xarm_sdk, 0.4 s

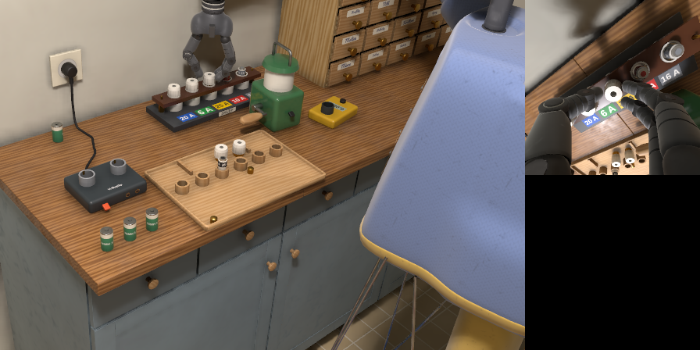R 800 -166 958, 0 1 -100, -79 -61 0, 30, tips 0 -27 176, 15 25 178, -15 26 178. Camera -201 1221 1817, 41 -71 -57, -83 -55 9
arm.set_servo_cartesian([799.7, -166.4, 958.5, -179.7, 0.3, -52.3])
arm.set_gripper_position(169)
arm.move_thumb(0.0, -27.2, 176.1)
arm.move_index(15.2, 25.3, 177.7)
arm.move_middle(-15.2, 25.7, 177.9)

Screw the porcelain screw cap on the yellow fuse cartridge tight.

arm.set_servo_cartesian([798.3, -164.5, 959.5, -179.4, -0.2, -5.4])
arm.set_gripper_position(168)
arm.move_thumb(0.0, -26.4, 176.1)
arm.move_index(15.2, 25.4, 177.7)
arm.move_middle(-15.2, 25.8, 177.9)
